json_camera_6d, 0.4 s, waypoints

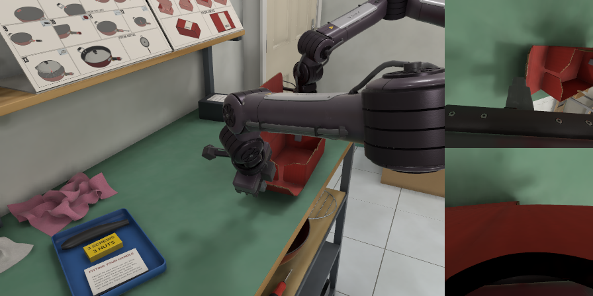R 242 -37 1100, -1 87 49, 47 -43 77, 9. L 91 89 820, 27 49 83, 35 -85 39, 0. Base. Camera 512, -5 -89 -44
{"right": {"position": [0.242, -0.037, 1.100], "rotation": [-0.884, -0.241, 0.400, 0.467, -0.432, 0.771], "gripper": 0.009}, "left": {"position": [0.091, 0.089, 0.820], "rotation": [-0.899, -0.187, 0.397, 0.349, -0.853, 0.389], "gripper": 0.000}, "base": [0.000, 0.000, 0.000]}

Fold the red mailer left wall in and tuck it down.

{"right": {"position": [0.241, -0.036, 1.100], "rotation": [-0.884, -0.242, 0.399, 0.466, -0.436, 0.769], "gripper": 0.000}, "left": {"position": [0.118, 0.013, 0.846], "rotation": [-0.907, -0.203, 0.369, 0.336, -0.877, 0.344], "gripper": 0.000}, "base": [0.000, 0.000, 0.000]}
